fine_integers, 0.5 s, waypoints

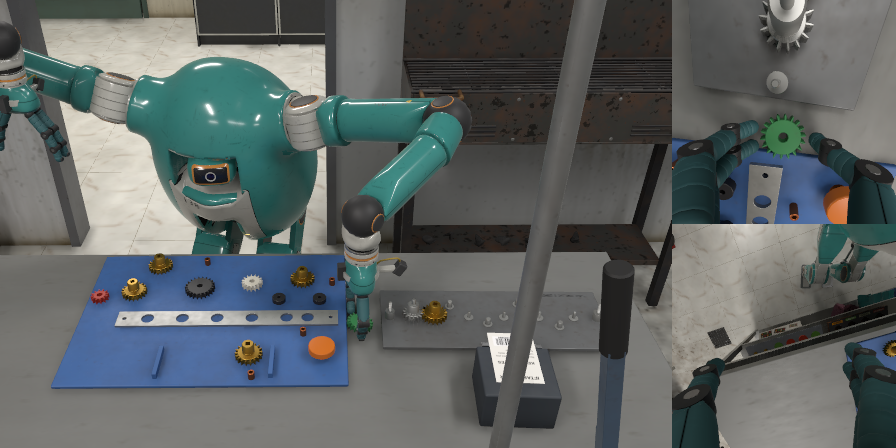R 301 -319 211, 0 0 -100, 0 100 0, 126, tips 0 -75 146, 12 74 147, -12 74 147. L 446 428 20, 0 -1 -100, 94 33 0, 54, tips 0 36 146, 12 -36 147, -12 -35 146. Base. Camera 1402 625 902, -80 -20 -56, -24 97 0
30089,-31918,21074,0,31380,-17,12610,0,-7490,14558,1152,7368,14672,-1152,7367,14672,44568,42790,2019,18134,25620,-101,5435,0,3597,14572,1152,-3558,14694,-1151,-3537,14644,0,0,0

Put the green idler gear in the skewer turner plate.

30067,-31983,21043,3,31416,0,12610,0,-7487,14560,1152,7361,14675,-1152,7360,14675,44559,42802,1790,18125,25613,-90,4395,0,3097,14572,1152,-3058,14694,-1151,-3037,14644,9,-1,0
